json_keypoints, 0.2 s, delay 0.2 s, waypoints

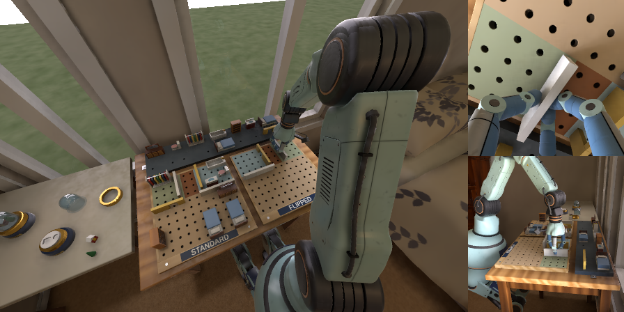R 385 -228 28, -1 0 -100, 6 100 0, 4, tips 0 -14 145, 5 6 143, -5 6 144. Base. Camera 48 177 602, 54 -27 -80, -44 -90 0
{"arm": {"points": [385.6, -227.7, 148.2, 383.9, -239.8, 28.3, 385.3, -216.2, 28.2], "thumb": [0.0, -13.5, 145.2], "index": [4.7, 6.2, 143.4], "middle": [-5.3, 6.2, 143.5]}, "base": [0.0, 0.0, 0.000]}

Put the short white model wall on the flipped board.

{"arm": {"points": [385.5, -227.7, 146.4, 383.9, -237.9, 26.4, 385.1, -217.9, 26.3], "thumb": [0.0, -14.5, 145.1], "index": [5.7, 6.2, 143.5], "middle": [-6.3, 6.2, 143.5]}, "base": [-0.6, -0.1, 0.000]}
